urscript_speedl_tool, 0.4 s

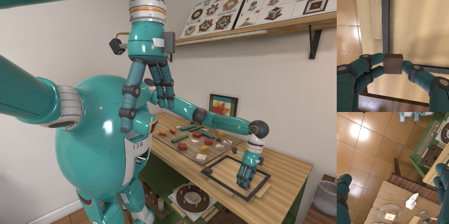R -33 83 293, 0 100 0, 39 0 92, 126, tips 0 -75 146, 12 74 147, -12 74 147. L 319 472 548, -13 99 -11, 77 17 61, 25, tips 0 22 145, 12 -20 146, -12 -20 147. Base. Camera 534, 0 28 96, 100 0 0

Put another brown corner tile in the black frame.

speedl(in_tool([0.000, 0.000, 0.000, 0.00, 0.00, 0.00]), a=5) # right
rq_move(0) # right
set_thumb([0.000, 0.000, 0.000]) # right
set_index([0.000, 0.000, 0.000]) # right
set_middle([0.000, 0.000, 0.000]) # right
speedl(in_tool([0.000, 0.018, 0.058, -0.01, -0.05, 0.01]), a=5) # left
rq_move(235) # left
set_thumb([0.000, 0.000, 0.000]) # left
set_index([0.000, 0.000, 0.000]) # left
set_middle([0.000, 0.000, 0.000]) # left
set_base([0.000, 0.000, 0.000])
